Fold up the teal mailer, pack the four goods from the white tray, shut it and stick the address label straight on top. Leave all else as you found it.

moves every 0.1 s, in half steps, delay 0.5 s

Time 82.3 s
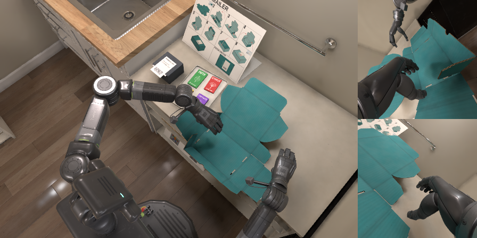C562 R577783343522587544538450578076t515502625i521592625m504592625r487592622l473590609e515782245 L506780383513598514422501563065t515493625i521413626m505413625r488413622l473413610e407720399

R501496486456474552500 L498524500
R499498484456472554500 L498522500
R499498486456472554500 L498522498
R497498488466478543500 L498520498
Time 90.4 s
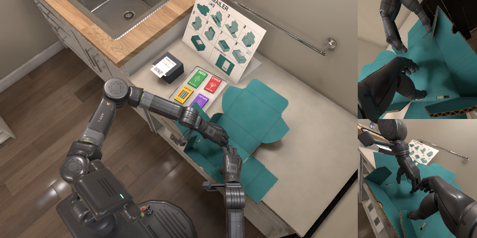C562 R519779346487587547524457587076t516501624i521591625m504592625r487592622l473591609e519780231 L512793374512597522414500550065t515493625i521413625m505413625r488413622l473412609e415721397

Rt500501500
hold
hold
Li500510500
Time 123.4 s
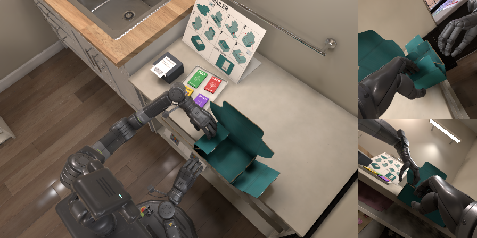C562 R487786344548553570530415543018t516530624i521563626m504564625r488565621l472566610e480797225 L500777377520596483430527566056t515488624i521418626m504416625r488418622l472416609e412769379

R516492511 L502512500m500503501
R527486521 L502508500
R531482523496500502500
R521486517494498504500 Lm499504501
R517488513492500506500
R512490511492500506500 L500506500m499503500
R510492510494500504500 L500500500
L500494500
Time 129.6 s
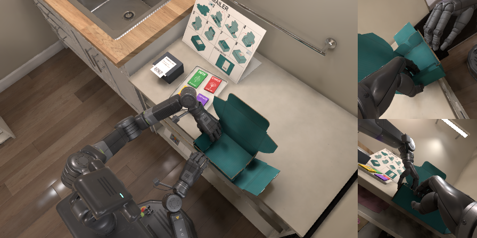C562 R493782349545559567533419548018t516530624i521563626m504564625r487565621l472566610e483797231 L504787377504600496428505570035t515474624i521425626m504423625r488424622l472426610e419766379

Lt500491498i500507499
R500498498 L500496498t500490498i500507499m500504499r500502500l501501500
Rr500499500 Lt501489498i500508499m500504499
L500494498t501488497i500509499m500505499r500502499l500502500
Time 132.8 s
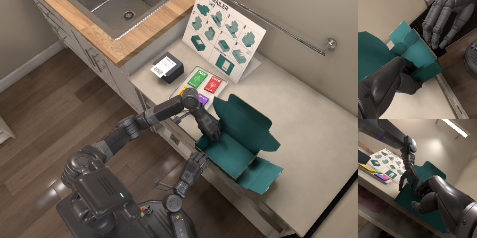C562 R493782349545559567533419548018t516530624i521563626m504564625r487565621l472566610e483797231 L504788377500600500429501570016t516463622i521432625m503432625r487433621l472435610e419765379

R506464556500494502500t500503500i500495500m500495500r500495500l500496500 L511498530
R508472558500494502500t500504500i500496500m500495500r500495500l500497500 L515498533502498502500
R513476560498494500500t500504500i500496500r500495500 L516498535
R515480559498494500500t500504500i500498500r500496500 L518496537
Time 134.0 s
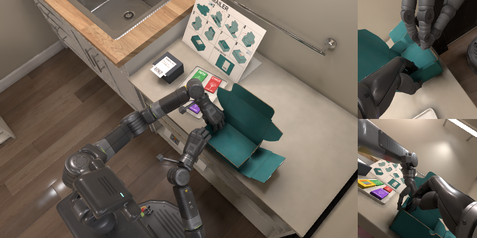C562 R497766374538561570529421554000t515541624i521551626m504550625r487551622l473553609e491791258 L509788390500600500428500569016t516464623i522433626m503432625r487433621l472435610e426758381

R500496496500500500500m500499500
R500498496
hold
R500508496500498500500
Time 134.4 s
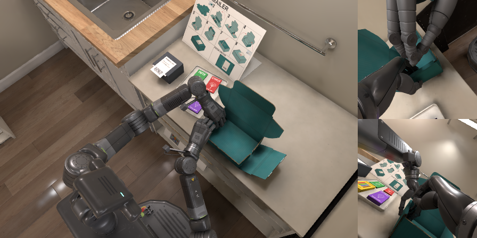C562 R502767385535561571527421555000t515543624i521551626m504550625r487551622l473553609e495787266 L511788393500600500428500569016t516464623i522433626m503432625r487432621l472435610e428757381

R498522496500496500500
R498532496500494500500
R498532498
R500526498 Lt501471486m501510496r501505499
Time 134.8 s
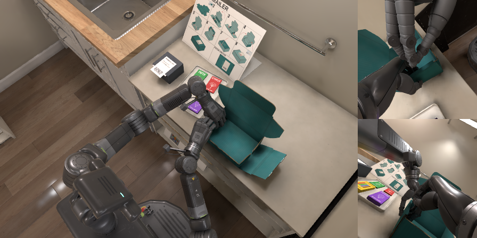C562 R501767385535562571527421555000t515541624i521551626m504549625r487551622l473553609e495787266 L511788393500600500428500569016t516464623i522433626m503432625r487433621l472435610e428757381

R500522498t501503499
R500518496
Rt501508497i499494498m500498499
Rt500501500i500497499m500499500
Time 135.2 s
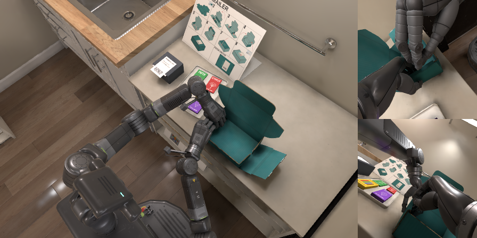C562 R501772385533562572525421556000t515541624i521551626m504549625r487551622l473553609e495788263 L511788393500600500428500569016t516464623i522433626m503432625r487433621l472435610e428757381

hold
Rt500499500m500499499
hold
Rt502512495i499489496m500495497
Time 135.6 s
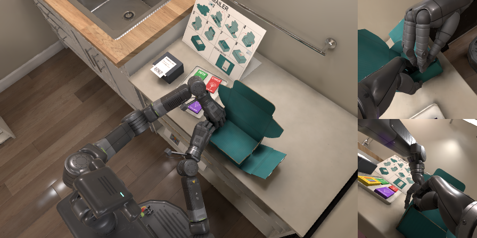C562 R501775385533561572525421556000t515544622i521552626m504550625r487551622l473553609e493789262 L511788393500600500428500569016t515464623i522433626m504432625r488433621l472435610e428757381

Rt504525486i498482491m501491495
Rt504529483i497480490m501490495
Rt503520489i499485493m500493497
Rt502510494i502489496m500496498
Rt501505498i498493498m500496499r500496500l500496500
Rt501499501i496500500m501498499r501500500l500501500 L500494496
Rt501502500i497496498r500501500l500501500
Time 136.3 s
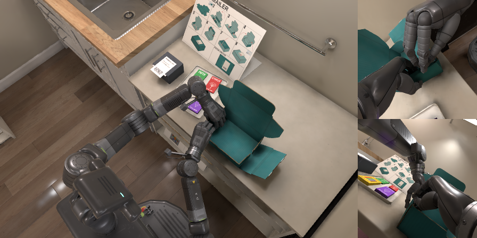C562 R501776385532561572525421556000t514546621i521551626m504549625r487551622l473553609e493789262 L511789393500600500428500569016t515464623i522433626m504432625r488433621l472435610e428757381

Rt501499501i498496498m501497499r500498500l500498500
Rt502498501i499498499m500499499r500501500l500501500
Rt502499501i499498499m500498499
Rt503501501i498496499l500502500
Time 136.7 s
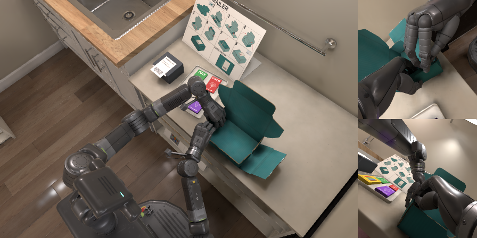C562 R501776385533562572525421556000t514550620i523549625m504549625r487549622l472551609e493789262 L511788393500600500428500569016t515464623i522433626m504432625r488433621l472435610e428757381

R500502500t503502500
R500506500t503503499i499495497m501497498
R500510498t503504499i499493497
R500512498t503504499i499492497m501496498 Lt502471486i498520492r501506498
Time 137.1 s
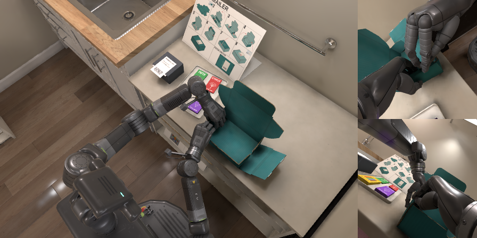C562 R501776385533562572525421556000t513548620i522548625m504550625r488550621l472552609e493789262 L511788393500600500428499569016t515464623i522433626m504432625r488433621l472435610e428757381

R500514498t503501500i499493497m501495498r500496500l500496500
R500516498t502496502i499495498m501495499
R500516498
hold
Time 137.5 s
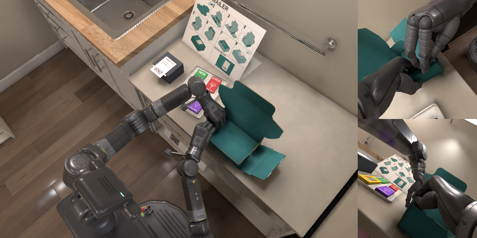C562 R501776385533561572525421556000t513550620i522550625m503551625r488551622l472553609e493789262 L511788393500600500428499569016t515464623i522434625m504432625r488433621l472435610e428757381

hold
hold
Lt504470486i499519493m501508497r500504499
hold
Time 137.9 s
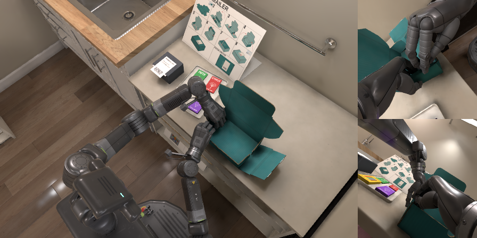C562 R501777385533560572525420555000t514551620i522550625m503552626r488548622l472549609e492790261 L511788393500600500428499569016t514464623i521434625m504433624r488433621l472435610e428757381

hold
Lt503477490i500515495m500506498
Lt502485495i501510497m500503499r500503499
Lt502490497i501508498m500502499r500502499
Lt501492498i500506499m500501500r500501500
Lt501493498i500504499
Lt501494498i500504499m500501500
Lt501495499i500503499m500501500r500501500
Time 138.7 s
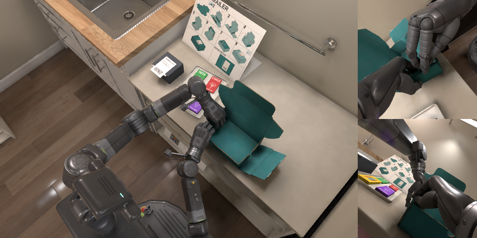C562 R501777385533560573525420555000t514552620i522551626m503552626r488547622l472549609e492790261 L511788393500600500428500569016t514465623i520434625m505433624r488434621l472435610e428757381

Lt501496499
Lt501494499i500504499
Lr500501500l500501499
Lt501495499
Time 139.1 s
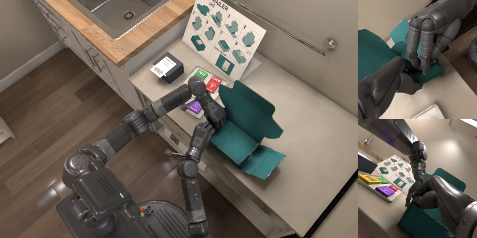C562 R501777385533560573525420555000t514552620i522551626m504552626r488547622l472549609e492790261 L511788393500600500428500569019t514467624i521433625m505432625r488433621l472435610e428756381

Ll500501500
hold
R502514500
R500500498
R500486498e514492505 Lt502496499
R498470496e518490509
R498460494i498496498m500498498r500504500l500504500
R496468494t502499500i498495498m500498498
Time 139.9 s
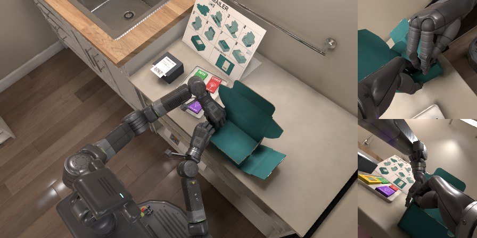C562 R501777385533560573525420555000t514552620i522551626m504552626r488547622l472549609e492790261 L511788393500600500428500569020t515467624i521433625m505432625r488433621l472436609e428756381

R498484496t502501500m501497498
Rt503501500i499494498
Rt503502499i499493497m501496498
Rt503503499
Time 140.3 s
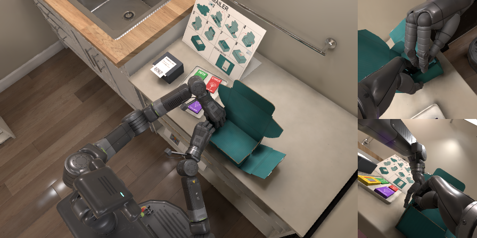C562 R501774385533562572525421556000t514549621i522550625m504550626r488547621l472549609e494789262 L511788393500600500428500569020t515468624i521433625m505432625r488433621l472436609e428756381

Rt503501500i499494498m500496498
Rt501494502i500499500m500499499
Rt501493501
R500496496i500499500m500499500
Ri500499500
Rt500494501 Li500503500
hold
Ri501501500m500501500
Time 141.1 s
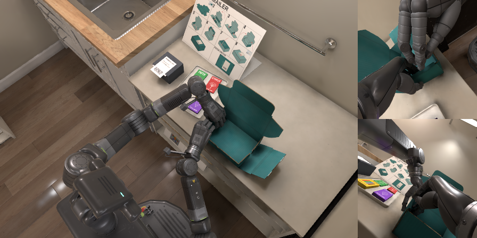C562 R501771384533562572525421556000t513549621i522551626m503551625r488551622l472553609e495788263 L511788393500600500428499569020t515468625i521433625m505432625r488433621l472436609e428757381

Rt499495501 L500498498498500498500t501487496i500506499m499502500
L498496498496500494500t502478492i500510497m500504499r500502499
Rt499495501 L498496500494500492500t503472488i500514495m500506498r500503499
R500498498t499495501i501504501 L498496500492500492500t503477490i499514495m500506497r500503499
Rt499495501 L498496500492498492500t502480491i499515495m500507497r500504499l500503499
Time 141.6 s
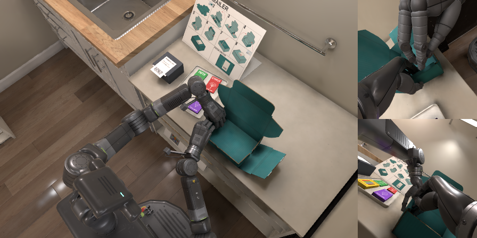C562 R501771384533562572525421556000t513547620i522550626m503549625r488551622l472553609e495788263 L511788393500600500428500569020t515468625i521433626m505432625r488433621l472436609e428757381

Rt499495501m499502501 L498496498492498490500m500507498
L498496498492500490500t502482492i500516495
Rt499495501 L498494498492500490500t501482492r500503499l501501500
L498496498494500494500
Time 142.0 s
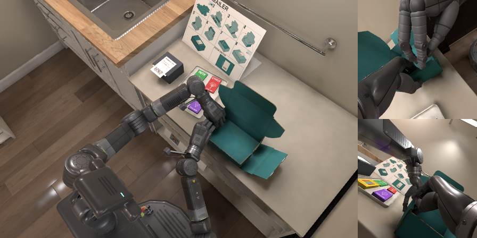C562 R501771384533562572525421556000t513546619i523548625m503549625r488551622l472553609e495788263 L511788393503600498428503569012t516461622i521435625m504434625r488434621l472436609e427757381

Rt500498501
Rt502512495i501497499m501496498 L500496498
Rt504527488i499489495m501492496
Rt505528485i498487493m502491495
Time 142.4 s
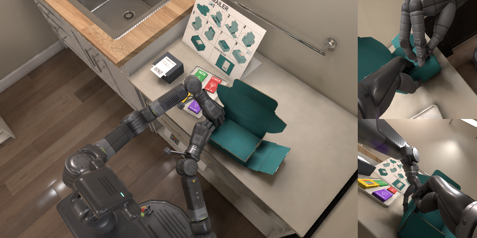C562 R501771384533562572525421556000t512542620i523548625m503551626r488551622l472553609e495788263 L511787393509599491428513569009t517459622i521434625m504435625r488436621l472438609e425759381

Rt503517492i497496498m502493496
Rt501501500i501500500m502497498 Lt499483493l500501500
Rt500493504i504503501m501498499
Rt498485507i501507502m501501500
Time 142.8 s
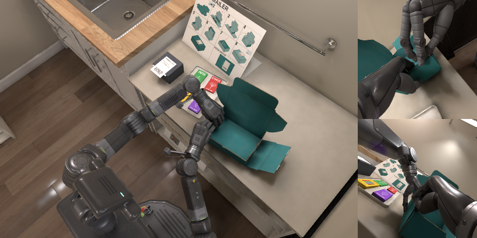C562 R501771384533562572525421556000t512542620i523547625m503550625r488551622l472553609e495788263 L510787393511599489428515568009t517459622i522434625m504435625r488436620l473438609e425759381

Ri501507502 L500498498500500498500t500480491i499518494m500507497
Rt497486506 L500498498498502496500t500477489i499519493r500503499
Rt497486505 L498500498498506492500t500476489i499520493m501508497l500502500
L496500498498506490500
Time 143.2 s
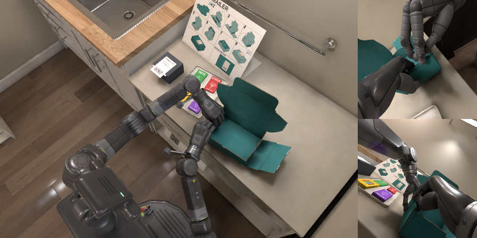C562 R501771384533562572525421556000t514555615i523545624m503549625r488551622l472553609e495788263 L510787393511599489428515568009t517459622i522435625m504435625r488436620l473438609e425759381

Rt496486505i502505502 L496502498496506490500
Rt496486505 L496500498496506490500t499478489i498521492m500508496r500503499
L498502498496508490500
Rt495486504i502505502 L498502498496508490500
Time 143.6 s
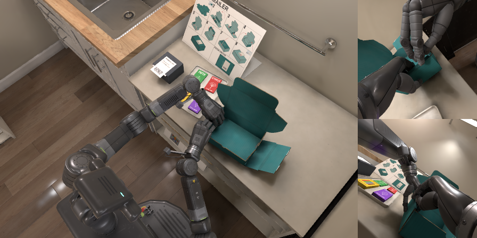C562 R501771384533562572525421556000t514553617i524548624m504550625r488551622l472553609e495788263 L510787393511599489429516568009t517459622i522435625m504436625r488437620l472438609e425759381

L498502498496506490500
L498498498498504494500
Rt495479505i501503500m500502501 L498498498
Rt494482505i500502500
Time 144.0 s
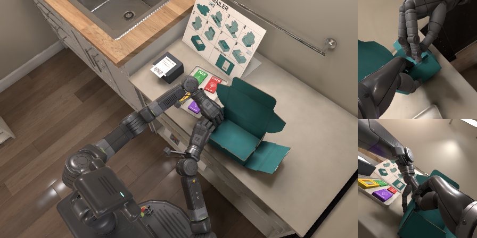C562 R501771384533562572525421556000t514553617i524548625m504550625r488551622l472553609e495788263 L510788393517597485434523571007t517458622i521435625m504436625r488437620l472439609e424761380

Rt495486503i499501500 Lt499479490l501501500
Rt499495501i498499500
Rt502499501i498498500
Rt502500502i498498500
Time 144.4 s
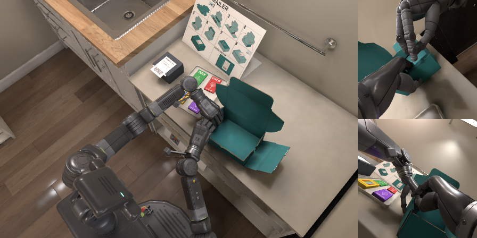C562 R501771384533562572525421556000t515549617i526553627m504548624r488551622l472553609e495788263 L510789393521596482437527573007t516458622i520435625m504436624r487438620l472439609e424761380

Rt503504500i498495498m500498499
Rt504519493i497487494m501494497 Lt498479490
Rt506533485i497481491m501491495 L500496496502500500500
Rt505530484i497484491m501492495 L502496496506500504500
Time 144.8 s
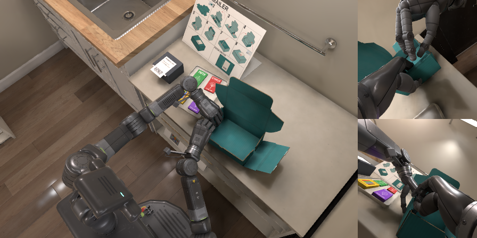C562 R501771384533562572525421556006t510531622i525554626m504551625r488551622l472553609e495788263 L510789393521596482438527573007t516458622i520435625m504436624r487438620l472439609e424761380

Rt504518491i499488494m500494497 L502496496508500508500
Rt503510496i502492497m499496498 L504496496508500510500
Rt502502499i503497499m499498499 L502496494506500508500
Rt502494502i503501501m500500501 Lt498480491
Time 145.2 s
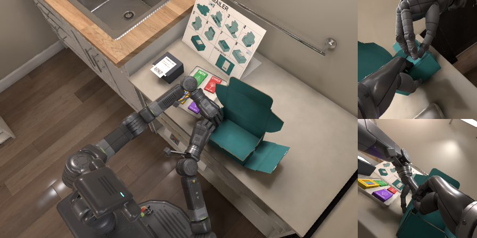C562 R501771384533562572525421556000t513537621i522547624m504548624r488551622l472553609e495788263 L510789393521596482437527573007t516458622i520435625m504436624r487438620l472439609e424761380

Rt500490503i500504502m500501501
hold
Rt501502500i499498499m500499499
R500498496t503520492i498489495m500495497
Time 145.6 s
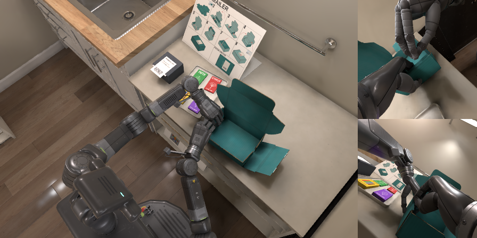C562 R501771384533562572525421556000t512543619i519547624m504549624r488551622l472553609e495788263 L510789393517598487436521574007t516458622i520435625m504436624r487438620l472439609e425760380

R506504492500494500500t505533484i498483491m501491495
R509510488500490500500t505527486i498488493m501493496
R510518490t504516493i500493496m500495498
R504524494t503507497i502496498m500497498
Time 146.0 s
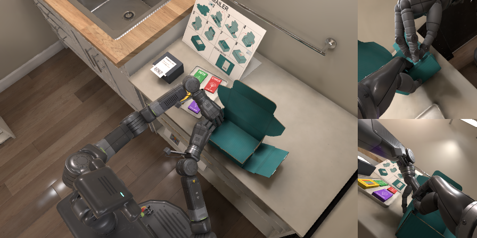C562 R501771384533562572525421556000t513535622i522549625m504550625r488551622l472553609e495788263 L510789393515598488436519575007t516459622i520436625m504436624r487438620l472439609e425760381

R500530498t502498501i500501501m500499500
R498530498t500489503i499507503m500501500
R500532498 Lt497479490m500507497l500501499
R502540498t501501500i499495498m501496498
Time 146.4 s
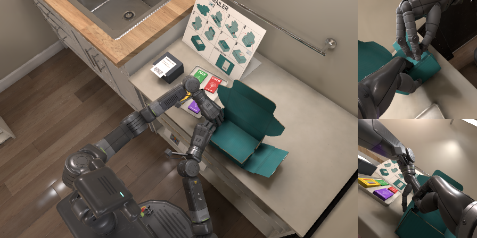C562 R501772383530562573524421557000t511543619i520546624m504549625r488551622l472553609e497788261 L510789393515598488436519575007t515459622i520436625m504437624r487438620l472439609e425760381

R502540498t503512494i497486493m501490495
R504536498496500502500i497484492m502485494r500496500l500496500
Rt503505498i497489495m502486495
Rt504500501i500492497m502486496
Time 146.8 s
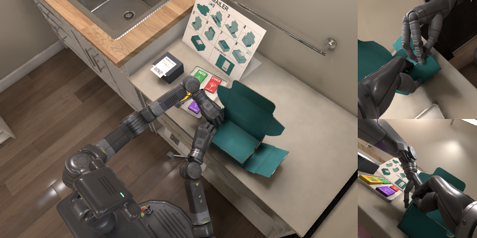C562 R502776383529561574523421557000t513546618i523549625m503551626r488551622l472553609e496789259 L510789393515598488436519574007t515459622i520436625m504437624r487438620l472439609e425760381

Rt505495504i502494498m502487496
Rt504491505i500497499m502489496 Lt499489496i501510497m500503499r500501500l500501500
Rt504488505i499500500m502490496 L502496500t501500500i500499500m500500501r500500501l500501500
Lt500501500m500499500r500499500l500499500
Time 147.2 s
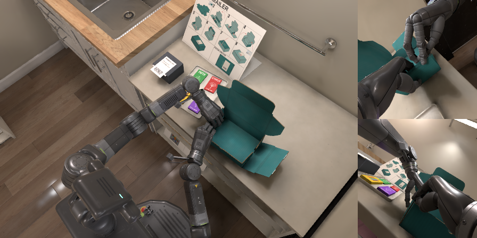C562 R501777383530559575521419555000t511551616i520546624m502555627r488550622l472552609e494790258 L510789393516598488436519574007t514459622i519436625m504437624r487438620l472439609e426760380

Rt504489506i499498499 Lt500501499i499499499m500499499r500498499l500498500
Lt500500499i500499499m500498499r500498499l500497500
Lt500501500i500498500m500498500r500497500l500497500
Lt500510501i501496500m500494500r500494501l500491500
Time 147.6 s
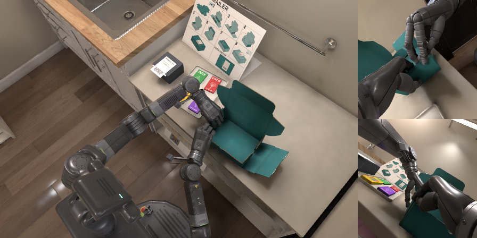C562 R501777382530559575521419555000t512551617i522546624m503556628r488547622l472549609e494790258 L510789393516598489436519574008t514459622i520436625m503437624r487438620l472439609e426760380

Lt500513501i501496500m501493500r500494501l501492500
Lt500511501i502497500r500497501
Lt501505501m500499501r500500501
Lm500503501
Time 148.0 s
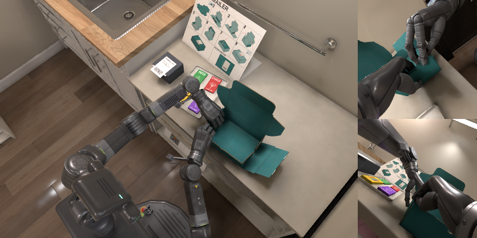C562 R501777382529559575521419555000t512551617i522547625m502556629r488547622l472549609e494790258 L510788392516598488436519575015t514463622i519432625m503434624r487436620l471437609e426759380

Li501501500m500504501
Li501502500m500503500
hold
Li500502500m500502500
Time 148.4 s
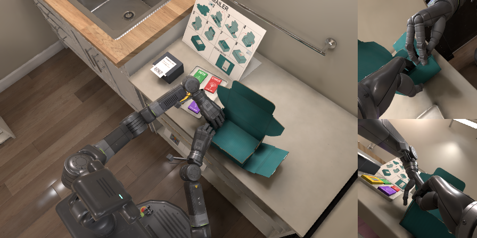C562 R501777382529559575521419555000t512552618i522548625m502557629r488547622l472549609e495790258 L510788393516598488436519575033t514474624i520427625m504427624r487430621l472429609e426759380

Li499502500
Li499502500m500502499
Lm500502499
Li500502499
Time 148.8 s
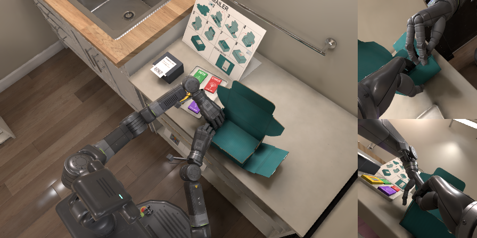C562 R501777382529559575521419555000t512552618i522548625m502557629r488547622l472549609e494790258 L510788393516598488436519575033t515476624i522427625m504429626r487430622l472428609e426759380

hold
hold
Li499501500
hold
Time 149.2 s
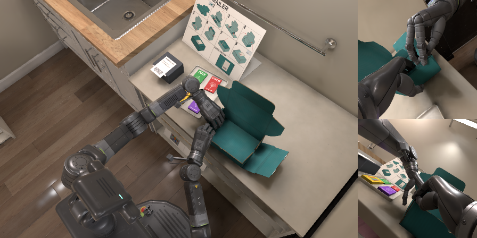C562 R501777382529559575521419555000t512552618i522548625m502557629r488547622l472549609e494790258 L510788393516598488436519575032t515476624i521428626m504430626r487430622l472428609e426759381

L502502504
L504504506
hold
L502504504m501502500
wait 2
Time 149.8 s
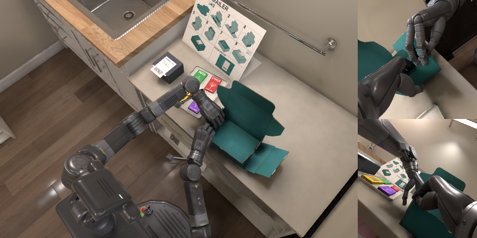C562 R501777382529559575521419555000t512552618i522548625m502557629r488547622l472549609e494790258 L510788393516598488436519575031t515476624i521429625m504431625r487430622l472428609e426759380

Li501501500
Lm500501499
R508514504t504483506i500503501m501495497r499506501l498506501 Lm499501499
R508494504t503472507i501517503m500512500r498521502l497520502e518490509
